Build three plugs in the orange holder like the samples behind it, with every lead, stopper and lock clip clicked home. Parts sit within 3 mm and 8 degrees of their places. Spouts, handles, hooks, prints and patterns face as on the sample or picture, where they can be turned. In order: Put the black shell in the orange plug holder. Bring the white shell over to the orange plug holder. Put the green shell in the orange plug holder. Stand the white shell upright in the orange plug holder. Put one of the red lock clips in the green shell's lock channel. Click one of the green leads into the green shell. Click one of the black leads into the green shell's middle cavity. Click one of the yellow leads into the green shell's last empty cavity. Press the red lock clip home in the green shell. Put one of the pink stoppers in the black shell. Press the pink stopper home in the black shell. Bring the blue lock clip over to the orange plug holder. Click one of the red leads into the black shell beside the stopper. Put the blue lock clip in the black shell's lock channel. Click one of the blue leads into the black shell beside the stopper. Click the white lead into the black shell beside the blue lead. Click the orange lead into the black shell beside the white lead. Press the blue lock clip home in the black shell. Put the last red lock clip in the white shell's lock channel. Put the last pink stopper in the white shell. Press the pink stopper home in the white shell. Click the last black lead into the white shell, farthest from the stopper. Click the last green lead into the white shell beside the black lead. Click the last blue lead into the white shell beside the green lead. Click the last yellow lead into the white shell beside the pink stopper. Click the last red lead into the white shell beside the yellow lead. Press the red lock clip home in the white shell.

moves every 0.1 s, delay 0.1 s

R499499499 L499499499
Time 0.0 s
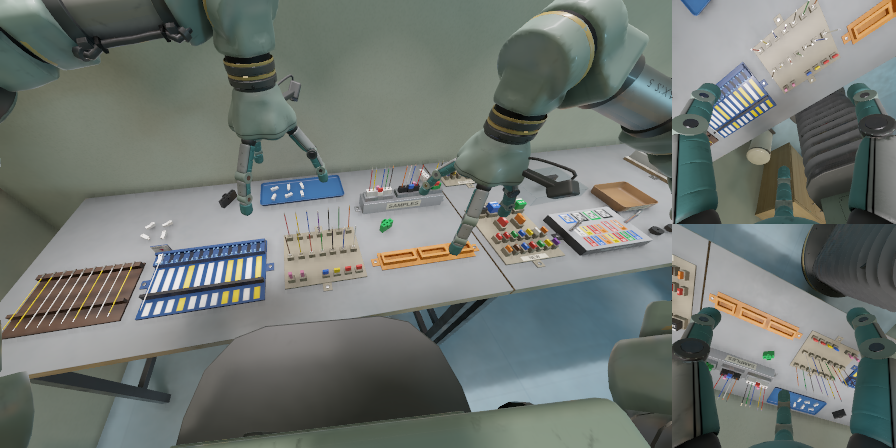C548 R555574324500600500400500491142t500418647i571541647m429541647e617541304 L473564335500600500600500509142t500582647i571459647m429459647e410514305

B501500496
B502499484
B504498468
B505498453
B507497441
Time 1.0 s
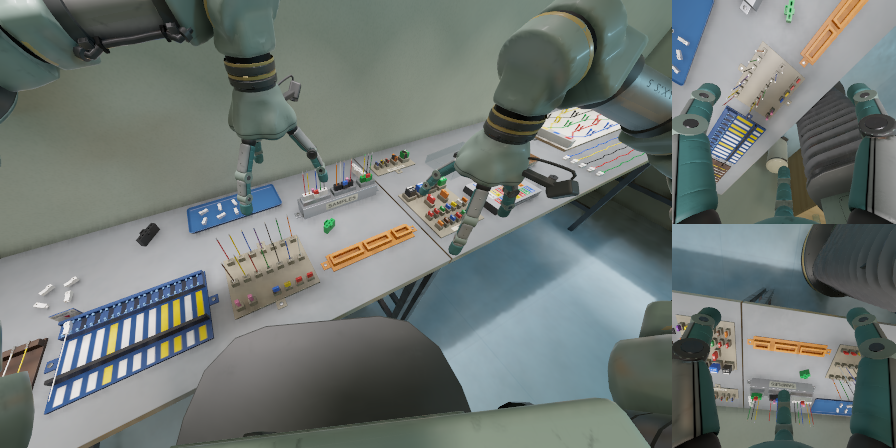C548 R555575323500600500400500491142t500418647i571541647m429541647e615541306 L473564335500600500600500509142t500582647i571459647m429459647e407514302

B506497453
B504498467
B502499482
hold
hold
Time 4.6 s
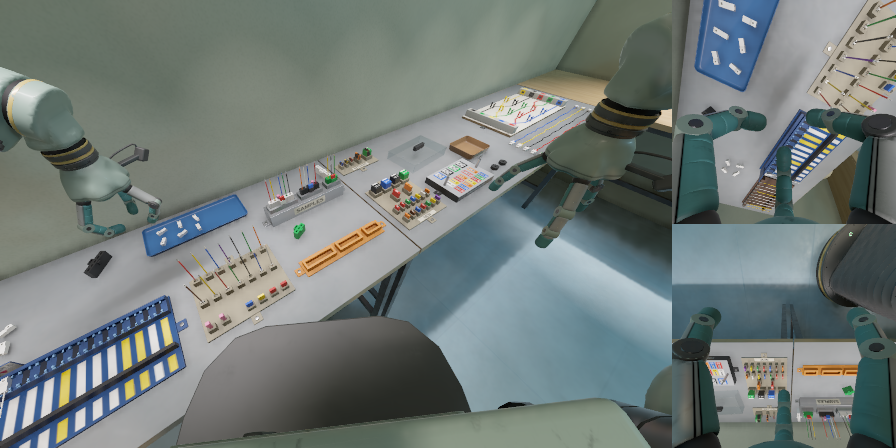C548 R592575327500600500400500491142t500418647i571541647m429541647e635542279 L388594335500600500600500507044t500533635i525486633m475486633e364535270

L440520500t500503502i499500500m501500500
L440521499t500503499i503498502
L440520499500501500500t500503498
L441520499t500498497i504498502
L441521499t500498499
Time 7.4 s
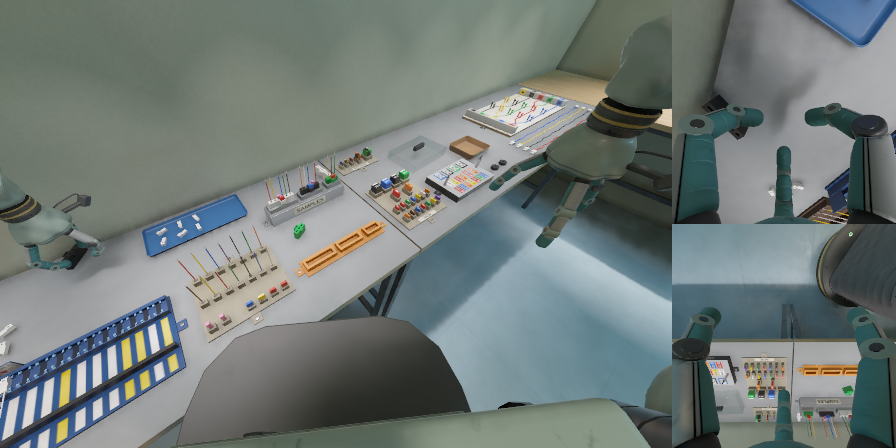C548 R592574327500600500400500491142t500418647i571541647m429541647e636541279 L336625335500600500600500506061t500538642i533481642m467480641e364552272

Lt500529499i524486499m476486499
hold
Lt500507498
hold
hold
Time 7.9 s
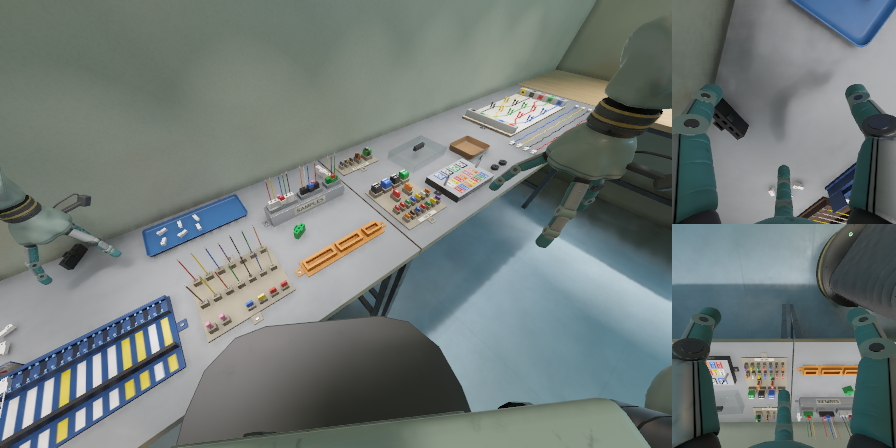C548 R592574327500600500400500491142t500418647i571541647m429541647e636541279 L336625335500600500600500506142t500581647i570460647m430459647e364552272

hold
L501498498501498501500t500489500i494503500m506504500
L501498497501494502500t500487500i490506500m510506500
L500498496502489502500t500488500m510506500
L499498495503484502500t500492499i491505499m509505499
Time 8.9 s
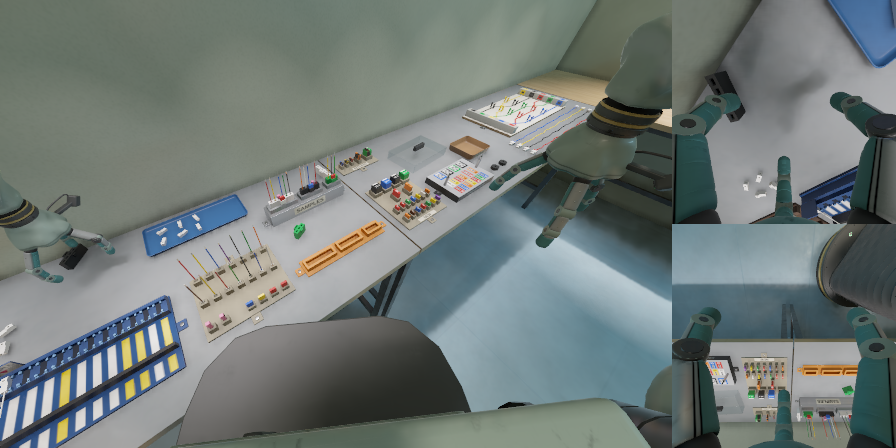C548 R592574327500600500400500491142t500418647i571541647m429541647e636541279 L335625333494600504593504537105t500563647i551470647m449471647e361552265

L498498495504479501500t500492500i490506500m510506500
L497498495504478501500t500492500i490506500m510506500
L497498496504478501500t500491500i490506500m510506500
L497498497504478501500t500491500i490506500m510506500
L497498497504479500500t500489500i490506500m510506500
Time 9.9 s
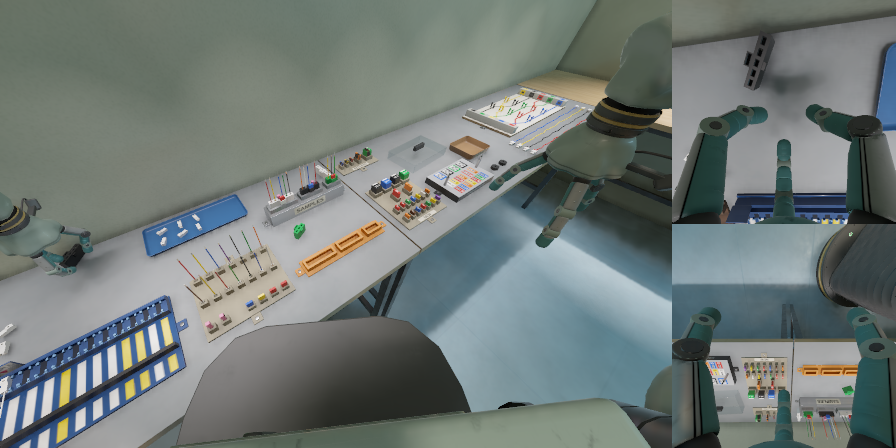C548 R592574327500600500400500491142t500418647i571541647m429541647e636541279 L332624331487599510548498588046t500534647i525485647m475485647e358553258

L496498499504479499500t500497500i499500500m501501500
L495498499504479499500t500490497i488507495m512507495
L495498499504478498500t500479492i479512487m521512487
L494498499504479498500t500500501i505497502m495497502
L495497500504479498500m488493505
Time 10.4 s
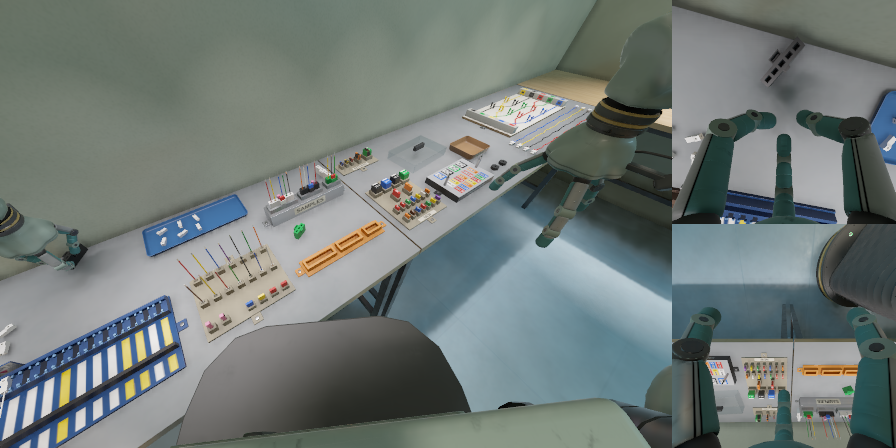C548 R592574327500600500400500491142t500418647i571541647m429541647e636541279 L329623331485598512516491598015t500520643i512493642m488493642e358554257

L495497500504479498500
L495497500504478498500
L494498500503478498500
L494498501503479498500
L494498501504479498500e502498507
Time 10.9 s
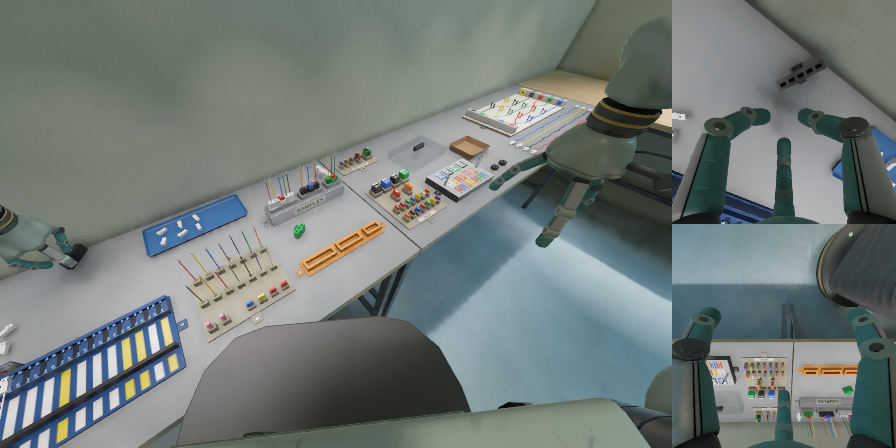C548 R592574327500600500400500491142t500418647i571541647m429541647e636541279 L326623331484598512478485596037t500527646i523487647m477487647e358554258

L494498500504479497500
L494497500504479497500
R501499498 L494498500504479497500
L494497501504479498500
L494497501504479498500
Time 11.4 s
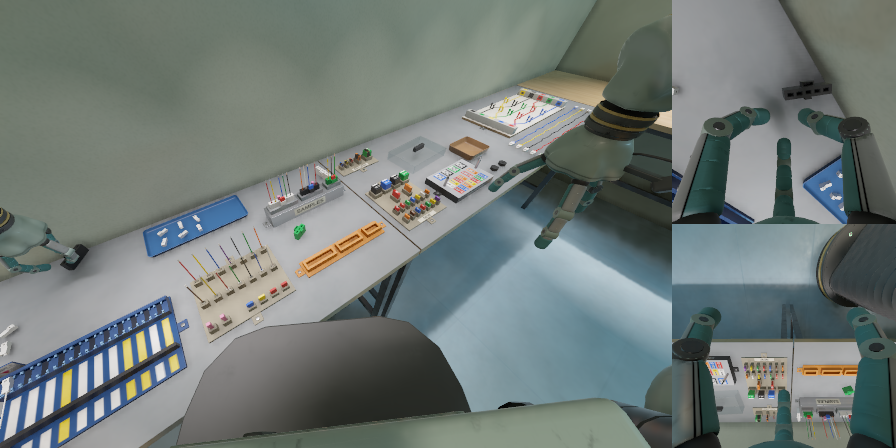C548 R592575327500600500400500491142t500418647i571541647m429541647e636542279 L323624332484598513449481584037t500527646i523487647m477487647e359555260

L494497500503478498500
L494498500503478497500
L495498500504479497500
L495498500504479498500
L495497500504481498500
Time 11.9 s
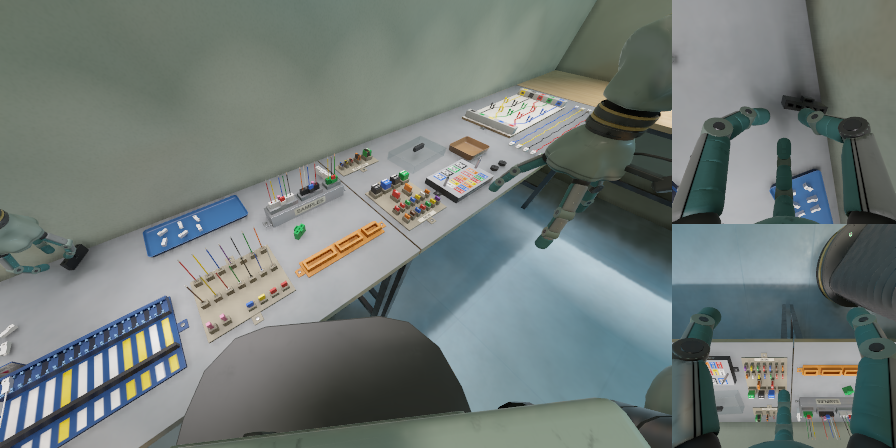C548 R592575327500600500400500491142t500418647i571541647m429541647e636542278 L320623333484598513423480561037t500527646i523487647m477487647e360555262

L495497500503483498500
L497498500502488498500
L499498500501492499500
hold
L500498499
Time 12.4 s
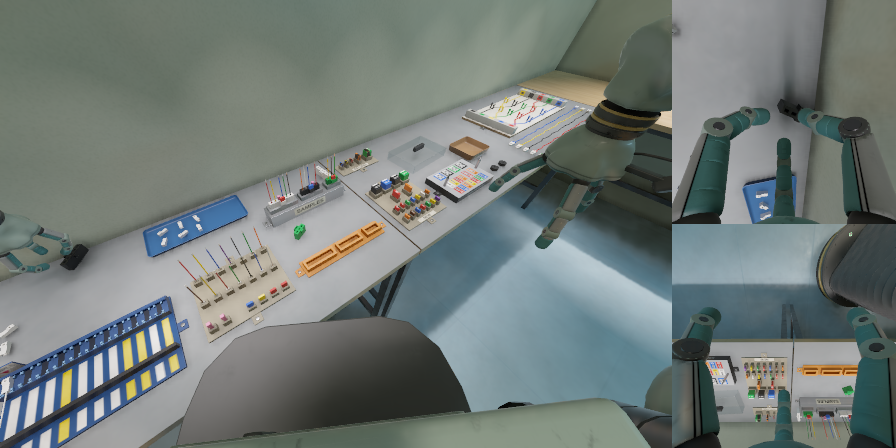C548 R592575327500600500400500491142t500418647i571541647m429541647e636542278 L318623333484598513410480540037t500527646i523487647m477487647e360556263

hold
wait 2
L500504500
L499509501
L498517502
L498521503
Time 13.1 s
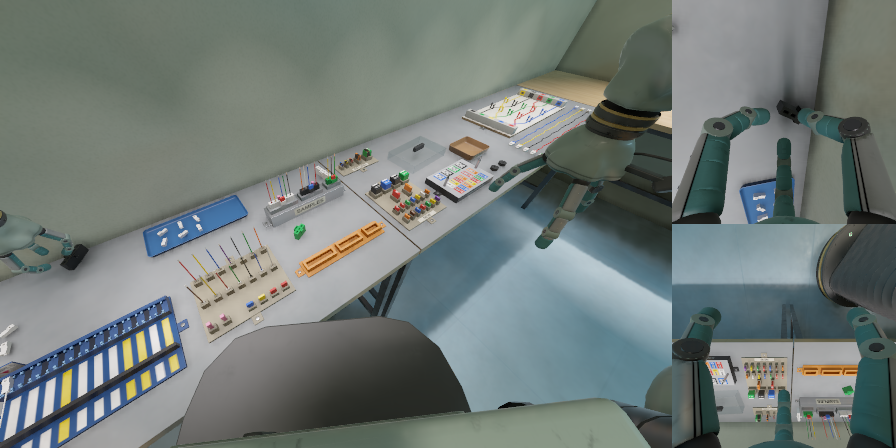C548 R592575327500600500400500491142t500418647i571541647m429541647e636542278 L318624333484598513410480539037t500527646i523487647m477487647e361557264

L498522503
L497518502
L498512501
L499507500
hold
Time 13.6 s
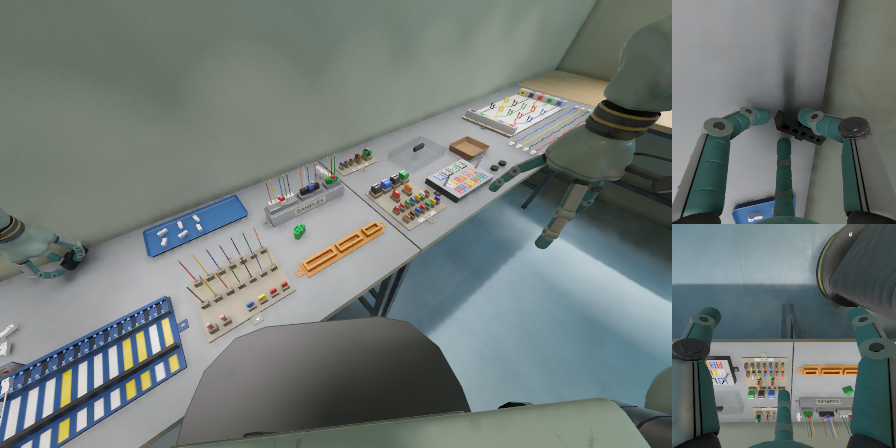C548 R592575327500600500400500491142t500418647i571541647m429541647e636542278 L316634335484598513410480539037t500527646i523487647m477487647e363562269

L501500499
hold
Lt500495500i496503500m504502500
hold
Lt500495500i495503500m504503500
Lt500495500i495503500m504503500
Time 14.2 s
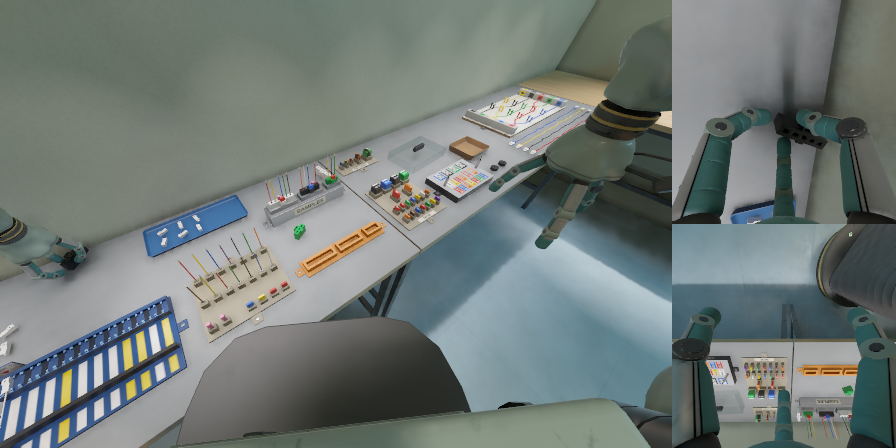C548 R592575327500600500400500491142t500418647i571541647m429541647e636542278 L316635335484598513410480539032t500523647i521488647m479488647e363562269

Lt500495500i495502500m504503500
Lt500495500i495503500m505502500
Lt500495500i495503500m505502500
Lt500495500i495503500m505502500
Lt500495500i495503500m505503500
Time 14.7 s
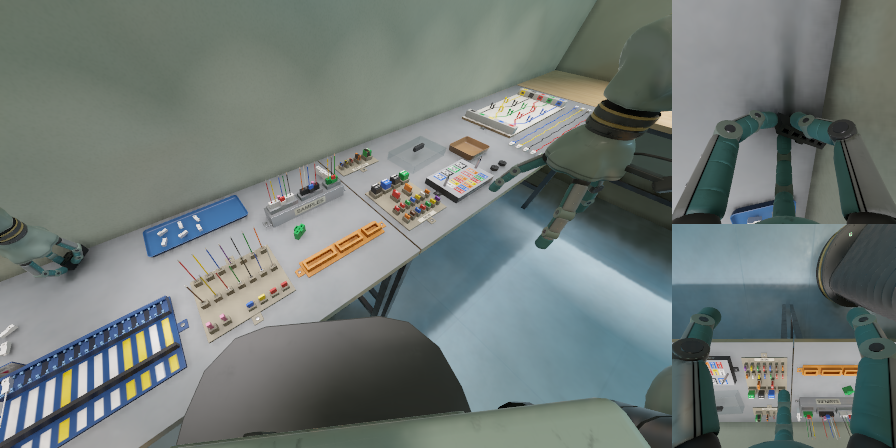C548 R592575327500600500400500491142t500418647i571541647m429541647e636542278 L316635335484598513410480539017t500516647i514492647m485491647e363562269

Lt500499499i498501499m502501499
Lt500494497i492504495m508505495
L501499499t500489494i486508491m515509491
R500499499 Lt500486492i483509489m518512488
Li486508491m516512490
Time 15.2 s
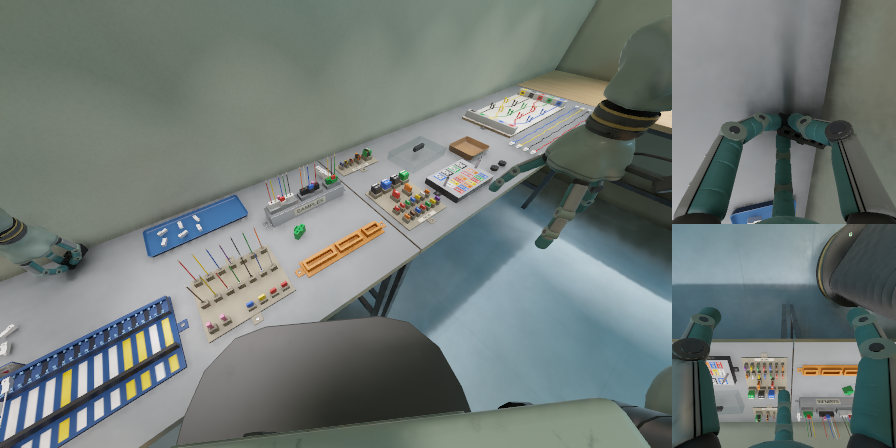C548 R592575327500600500400500491142t500418647i571541647m429541647e636542278 L316635335484598513410480539009t500513646i509495645m488491646e363562269

Lt500487493i488507492m515512490
hold
Li488506493m515513490
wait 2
L504492494
L509485489m514514489
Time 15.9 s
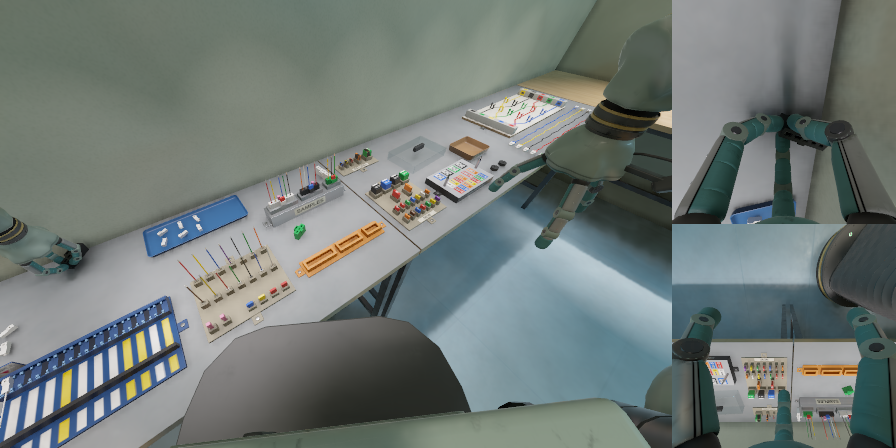C548 R592575327500600500400500491142t500418647i571541647m429541647e636542278 L316635335484598513410480539008t500513646i508496645m488491646e363562269

L517473483500502501500
L525467481499506501500
L532467487498512502500
L536474495496518502500
L538480502495521502500i489506494m514515490
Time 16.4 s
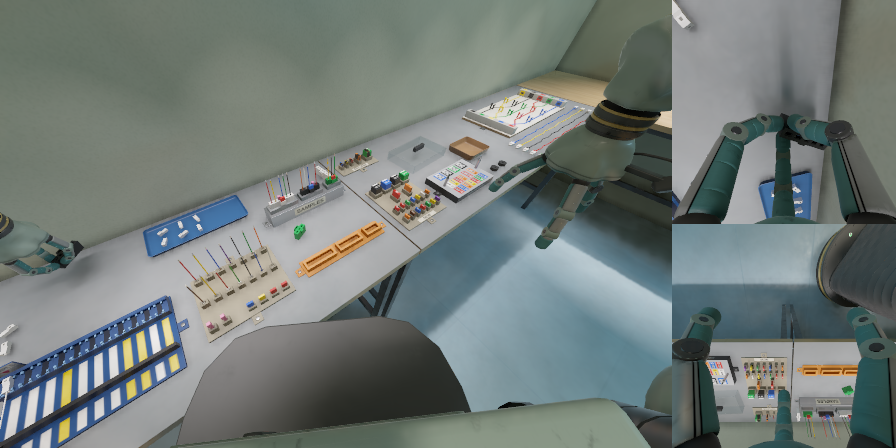C548 R592575327500600500400500491142t500418647i571541647m429541647e636542279 L326623329483598513415479548008t500513646i508496645m488492646e358556256

L537482505494522502500
L537483506495522502500
L537483506495522502500
L537483505495522502500
L537483505495522502500i490505494m514516489
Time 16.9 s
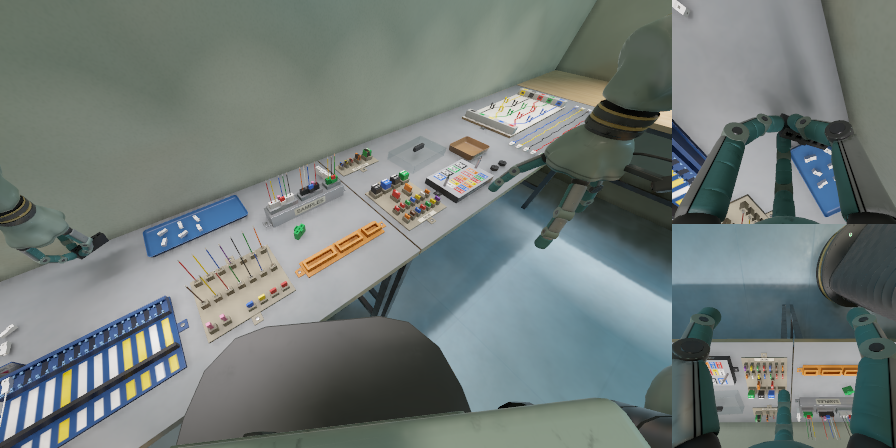C548 R592575327500600500400500491142t500418647i571541647m429541647e636542279 L343616332483598511437481576008t500513646i507496645m488492646e357552255

L537483505495522502500
L537483505495522501500e505488513
L537483505495522501500
L537483505495522501500t499487493i492505495
L536483505495522502500
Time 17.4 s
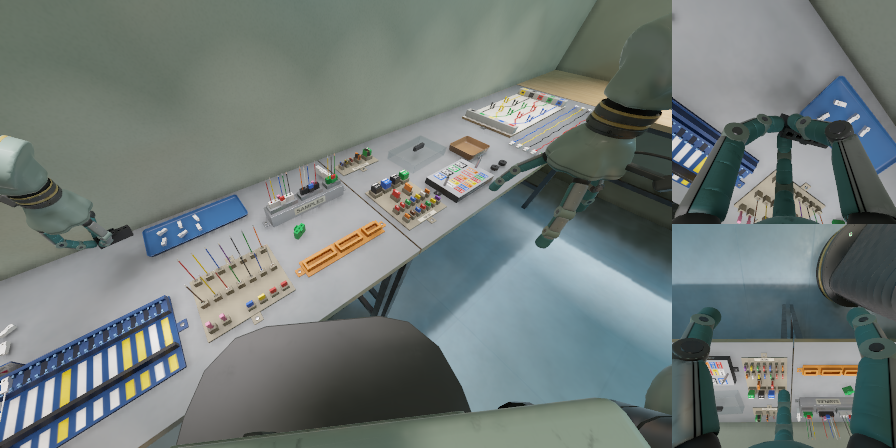C548 R592574327500600500400500491142t500418647i571541647m429541647e636541278 L359608334484598509468487594008t500513646i507496645m487493646e359547259

L537483506495522502500
L537484505495522501500
L537483505495522501500
L536483505495522501500
L536483505495522501500t499486493i493504496
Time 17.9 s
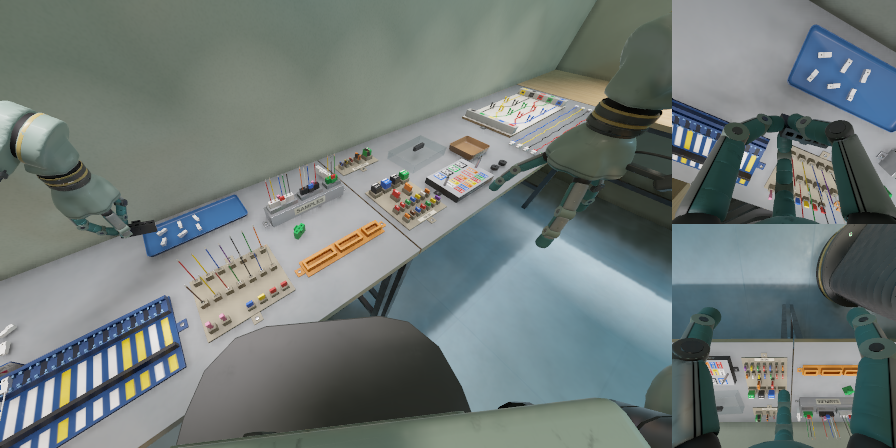C548 R592574327500600500400500491142t500418647i571541647m429541647e635541278 L376601337484599506503494600008t500514646i507496645m487493646e362542266

L536484505495522501500
L537483505495522500500
L537483506496522500500
L537483505496522500500
L536484505496522501500
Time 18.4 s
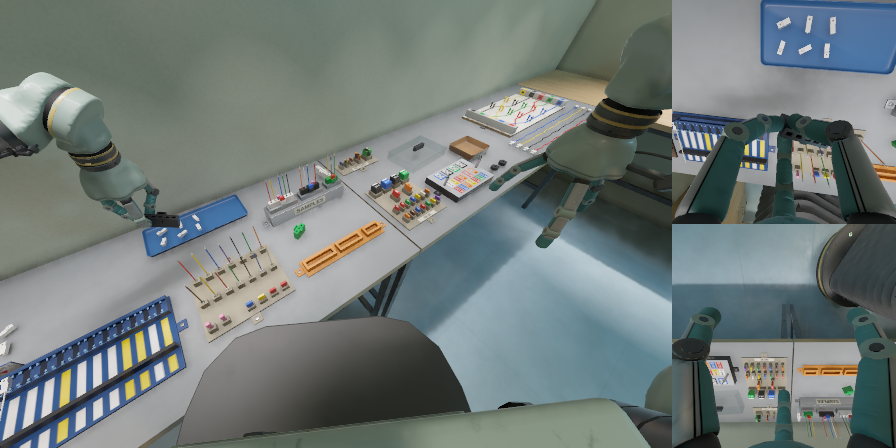C548 R592574327500600500400500491142t500418647i571541647m429541647e635541278 L393594340485599505537502593008t500514646i507496645m487493646e367536275

L536484505495522501500t499486492i494504496
L536485505495522500500
L536488505495522500500
L536491505496522500500t499486492i495504497m515516488
L536493505496522500500t499486492
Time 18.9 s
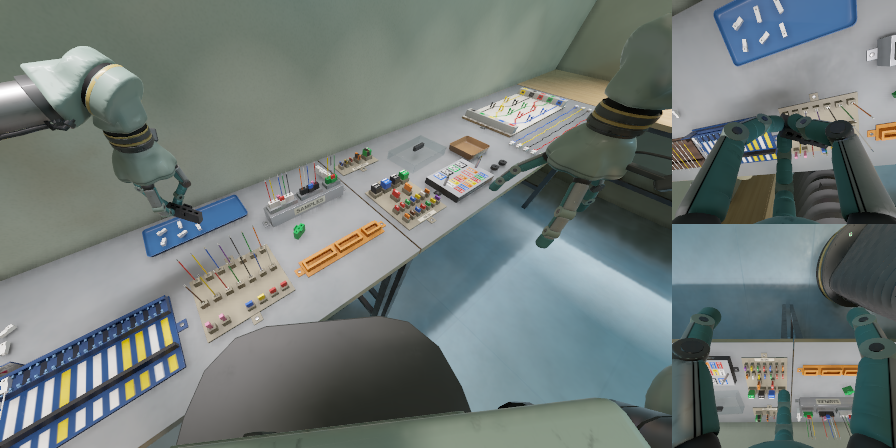C548 R592574327500600500400500491142t500418647i571541647m429541647e635541278 L410588343485599502567509573008t500514646i508496645m487493646e375530284

L536496505496522500500t499486492i495503497
L536498505495522500500t499486492
L536502505495522500500t499486492
L536505505496522500500t499490495i499501499m510511492
L535508505496522499500t499490496
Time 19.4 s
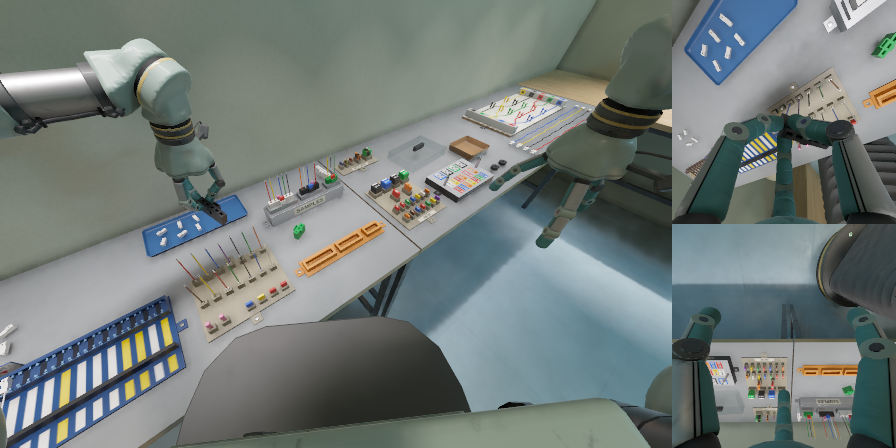C548 R592574327500600500400500491142t500418647i571541647m429541647e635541278 L426587346485599500588513545008t500514645i508496645m487493646e385526294

L535510505496522499500t499489495m511512492
L535511505496522499500t499488494
L536512505496522499500
L536512505496522499500
L536513505495522499500
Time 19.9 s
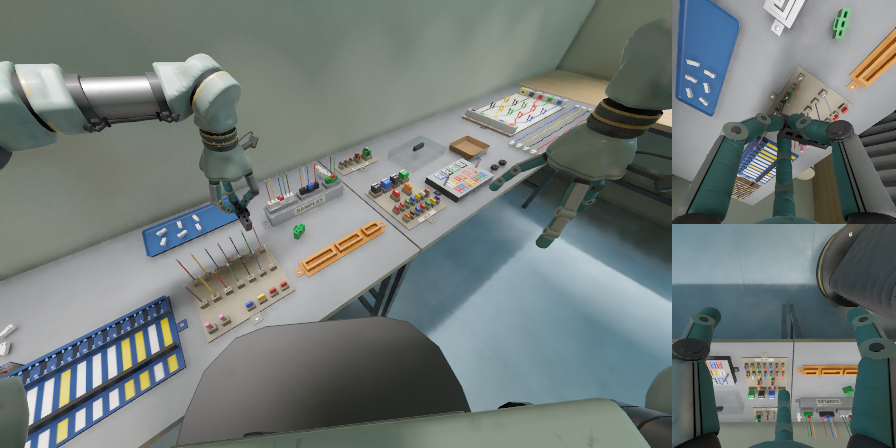C548 R592574327500600500400500491142t500418647i571541647m429541647e635541278 L443592349486599499598515510009t500514646i509496645m487493646e396527303

L535513505496522499500
L535513505496522499500
L535513505496522499500
L535513504496522499500
L535513505496522498500
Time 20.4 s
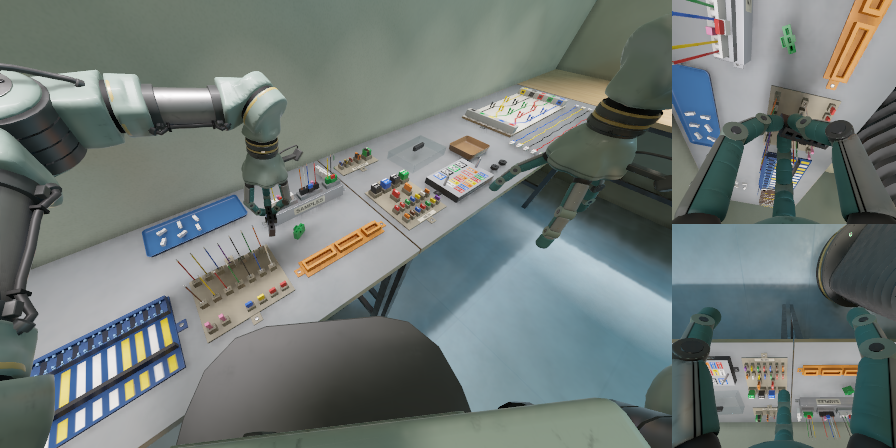C548 R592574327500600500400500491142t500418647i571541647m429541647e635541278 L460599352486599496596513475009t500514646i509496645m487493646e410529311

L533512504496521498500
L523507503497514499500
L510503500499507499500
L501500499
hold
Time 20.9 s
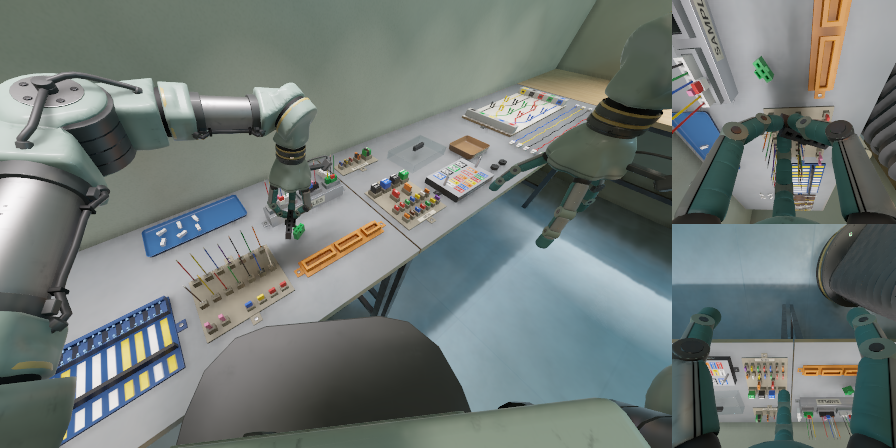C548 R592575327500600500400500491142t500418647i571541647m429541647e635541278 L471603353486599495587510452009t500514646i509496645m487493646e422532316

hold
hold
hold
L499499499500500501500
L498499499
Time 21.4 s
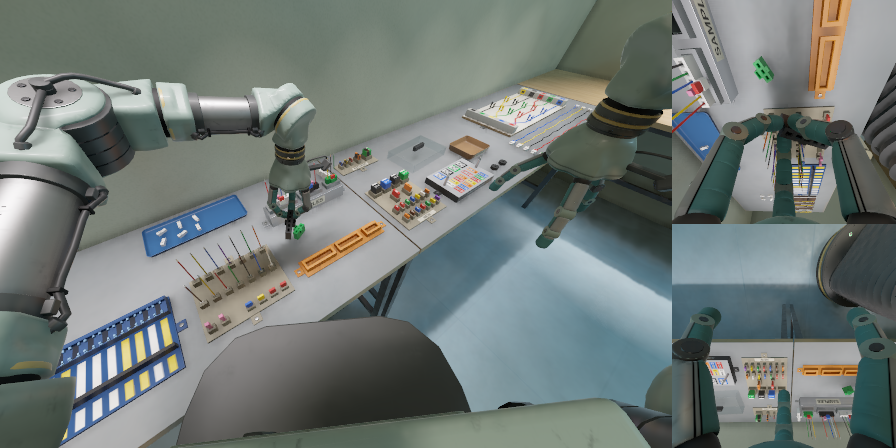C548 R592574327500600500400500491142t500418647i571541647m429541647e635541278 L471603353487599495587509452009t500514646i509496645m487493646e421532316

hold
hold
hold
L512504501499508499500
L525509503497516499500
L535513504496521499500
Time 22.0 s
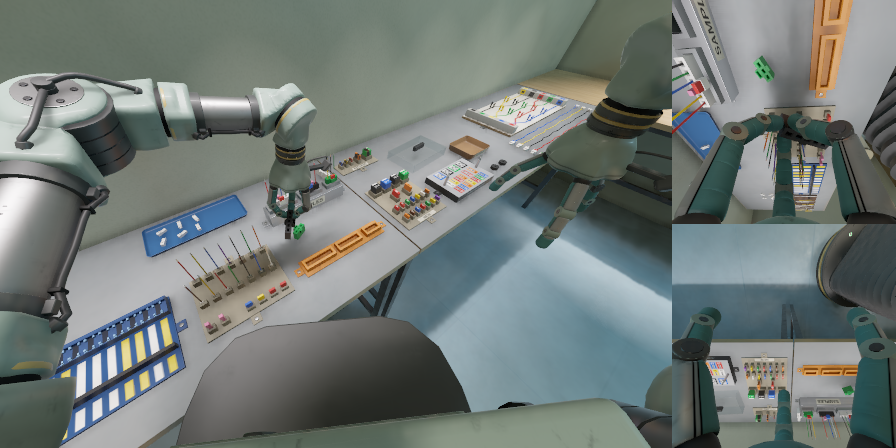C548 R592574327500600500400500491142t500418647i571541647m429541647e635541278 L471604354486599495586510450009t500514646i509496645m487493646e423532316

L536512505496522498500
L536513505496522498500
L535513505496522498500
L535513504496522498500
L535512504496522498500
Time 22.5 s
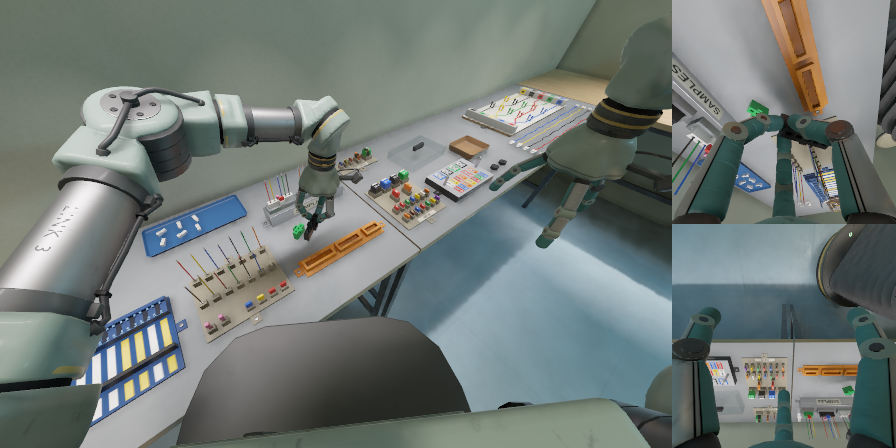C548 R592575327500600500400500491142t500418647i571541647m429541647e635541278 L488610356486599493564504424009t500514646i509496645m487493646e439537320

L536512504496523498500
L536512505496523497500
L535513505496522497500
L534513505496521497500
L530516504497519498500
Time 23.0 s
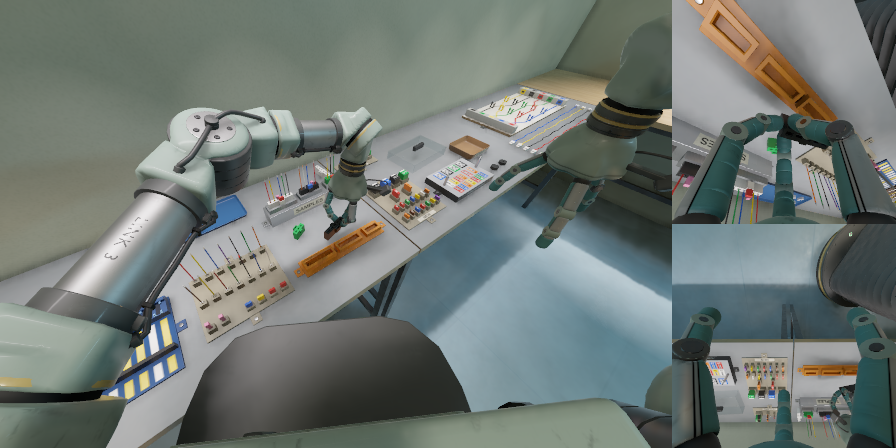C548 R591575327500600500400500491142t500418647i571541647m429541647e635541278 L504617359487599490534495406009t500514646i509496645m487493646e459544320

L525519502498516498500
L515519501499511499500
L507516499
L500509499
hold
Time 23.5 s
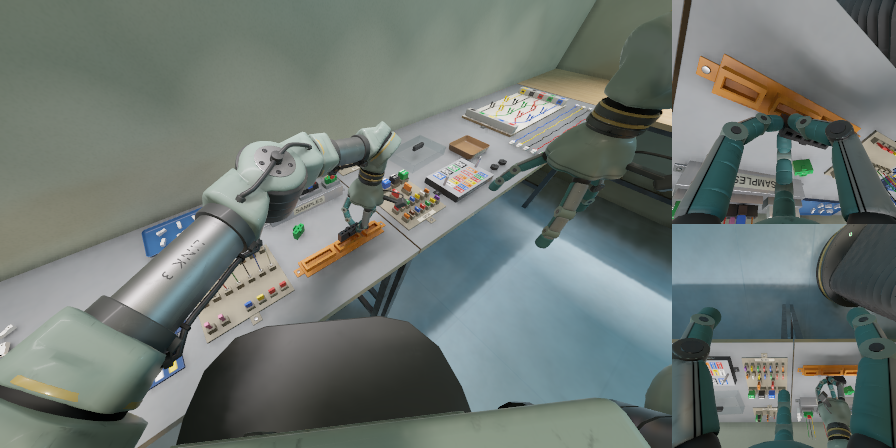C548 R591575327500600500400500491142t500418647i571541647m429541647e634541278 L515625361487599489512491401009t500514646i509496645m487493646e475553316

L498499498
hold
hold
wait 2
L498498497
hold
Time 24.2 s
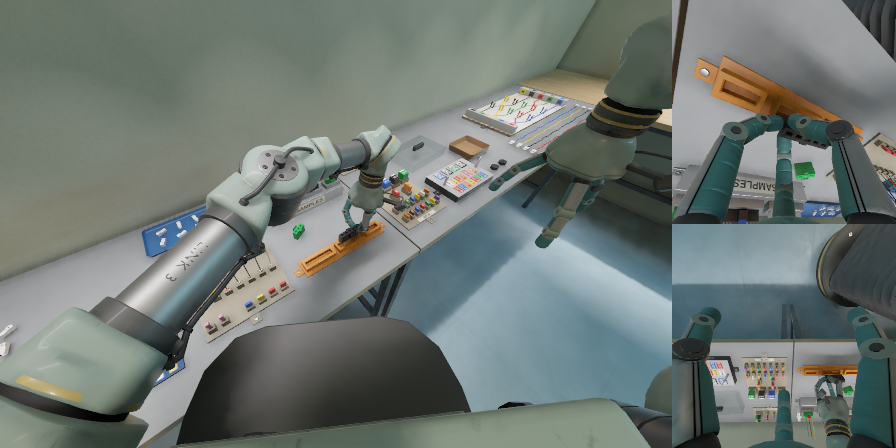C548 R591574327500600500400500491142t500418647i571541647m429541647e634541278 L515626361487599490512491401009t500514646i509496645m487493646e475554316

L498498497
hold
hold
L498502497499502499500
L497505498498504498500
L497508498498504498500
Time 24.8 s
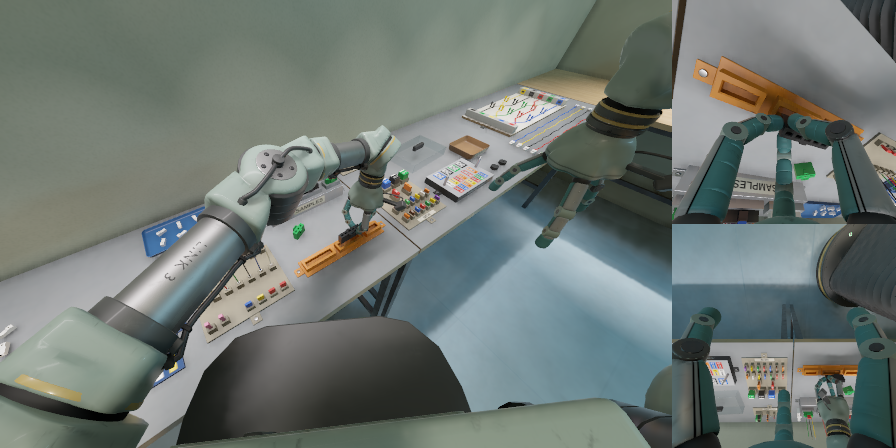C548 R591574327500600500400500491142t500418647i571541647m429541647e634541278 L515627361487599489511491401009t500514646i509496645m487493646e475554316

L498508498
L499508497499502499500
L498508497
L498508497
L498508498
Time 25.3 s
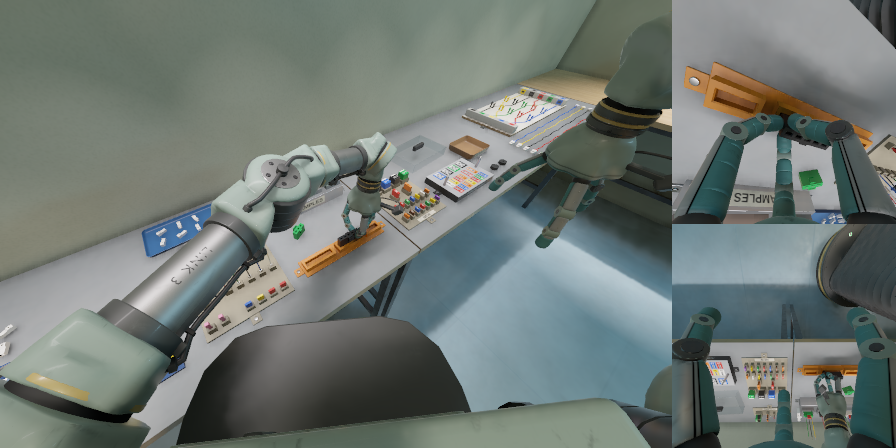C548 R591574327500600500400500491142t500418647i571541647m429541647e634541278 L514631361489599488507488401009t500514646i509495645m487493646e475557316

hold
L498502497t499488494i496503498m512514491
Lt499486493i495504498m514515490
Lt499485492i493505496m515516488
Lt499486493m515516489
L497500497501499500500t499486493i494504497
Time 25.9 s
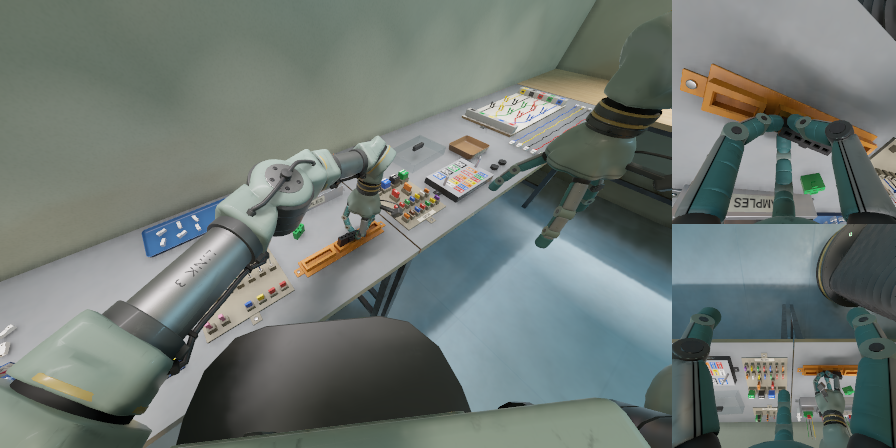C548 R591574327500600500400500491142t500418647i571541647m429541647e634541278 L515633361489599488506488401008t500513645i508496645m488492646e476559315

L497498497502499498500t499486493m514516489
L496496497503500496500
L496493497505500493500
L496490496507500491500
L497489496506499491500t499486492
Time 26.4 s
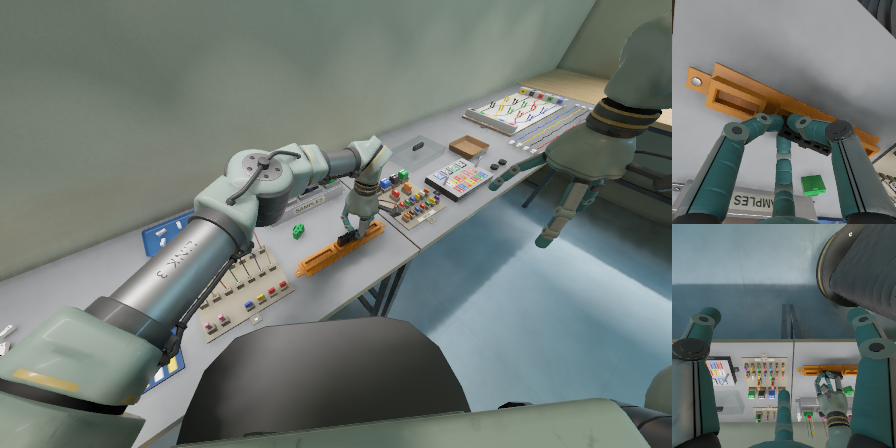C548 R591575327500600500400500491142t500418647i571541647m429541647e634541278 L514632361494600492506493400009t500513646i508496645m488493646e469556318

L497491496504500493500t499486492
L499495497502500496500t499486492i495503497
Lt499490495i498501499m510512493
Lt499490495
Lt499490495
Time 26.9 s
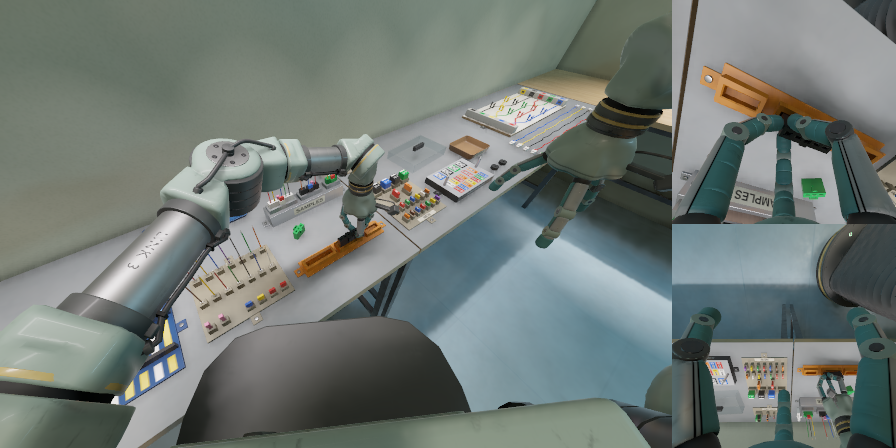C548 R591574327500600500400500491142t500418647i571541647m429541647e635541278 L514629360502600497506497400009t500513646i508496645m487492646e458553320

L498498499t499489494i498501499m511513492
hold
hold
hold
L499498500
hold
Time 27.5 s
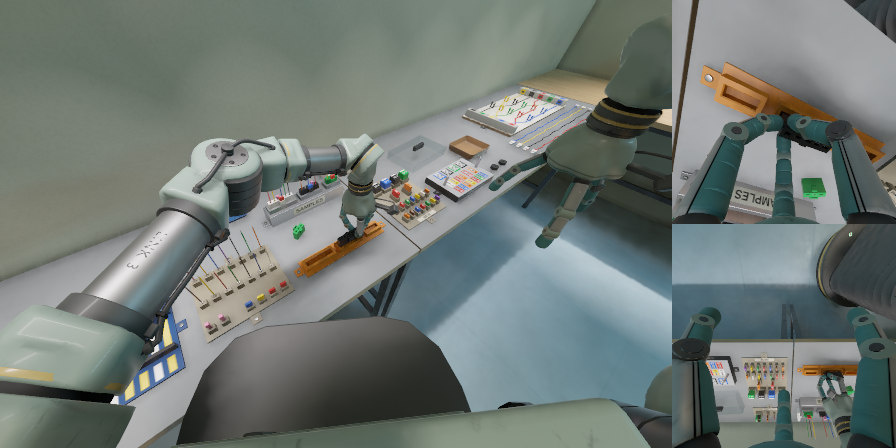C548 R591574327500600500400500491142t500418647i571541647m429541647e635541278 L514629360502600497506497400009t500513646i509495645m487492646e458553320

L499499499
L499499498
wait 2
L499500498499500501500
L500503498498500502500
L500505498498500503500
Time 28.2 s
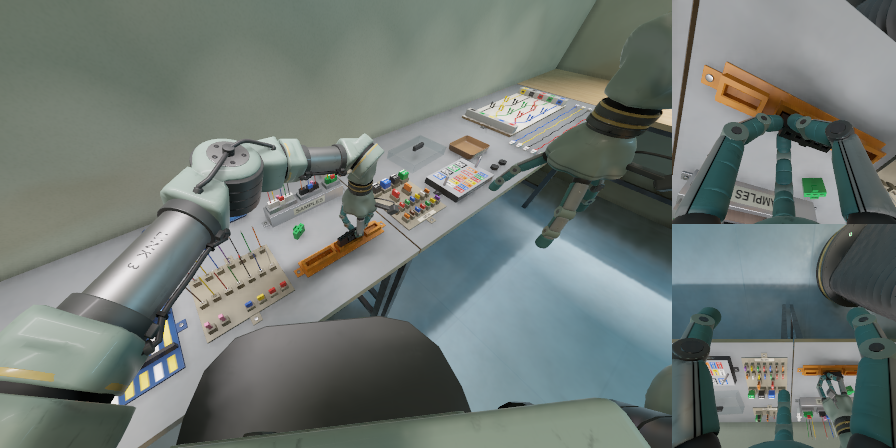C548 R591574327500600500400500491142t500418647i571541647m429541647e635541278 L514629361501600497506497400009t500513646i509495645m487492646e459553320

L500506499498500502500
L500506499498500502500
L500506499499500502500
hold
L499501498500500501500
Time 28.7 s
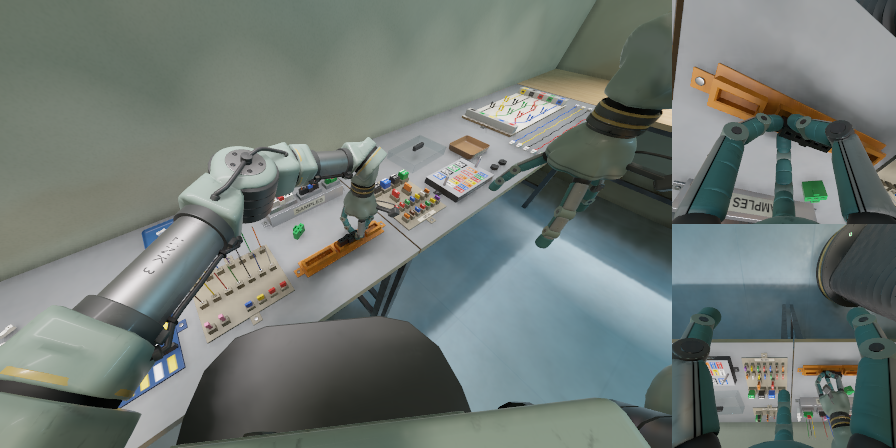C548 R591574327500600500400500491142t500418647i571541647m429541647e635541278 L515633361498600494507494400009t500513646i509495645m487492646e464556319

Lt499487493i497502498m512513491
Lt499486493i495503497m513514490
Lt499485492i493504496m514515489
Lt499486493
Lt499486493i494504497
L499499498t499490495i496503498m512510493
Lt500496498i499501499m504504498
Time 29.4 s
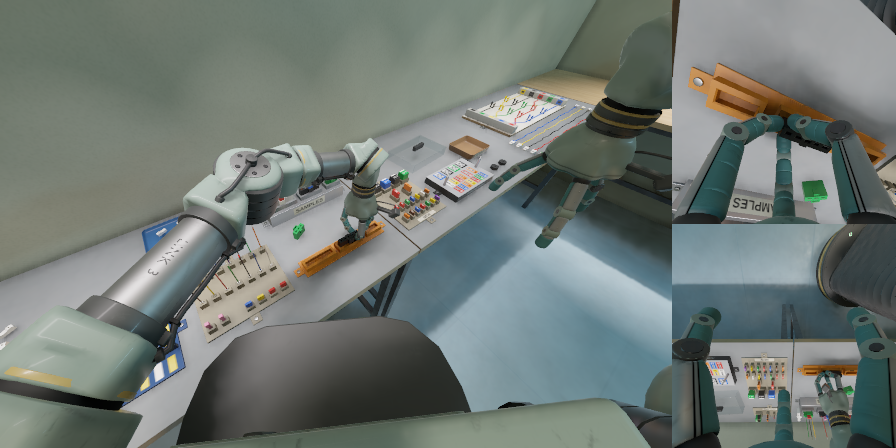C548 R591574327500600500400500491142t500418647i571541647m429541647e634541278 L515633361496600494507494400008t500513646i508496645m488493645e465556319

Lt500501500i501499500m499500500
Lt500502500i502499500m498499500
Lt500503500i503498500m497499500
Lt500504500i504498500m496498500
Lt500507500i509495501m493496501
Li510493501m492496501
